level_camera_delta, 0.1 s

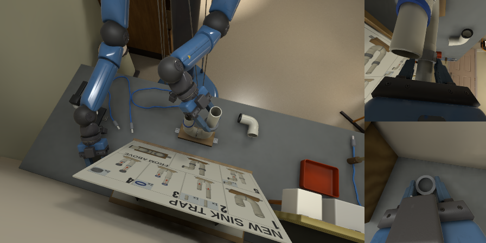R -325 742 91, 9 64 -76, -99 0 -11, 49. L 101 581 230, 60 64 -48, 62 0 78, 49. Base. Camera 767, 0 93 37, 100 0 0

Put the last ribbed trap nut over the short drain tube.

R500500500500500500492 L501501500500540500492 B500500500
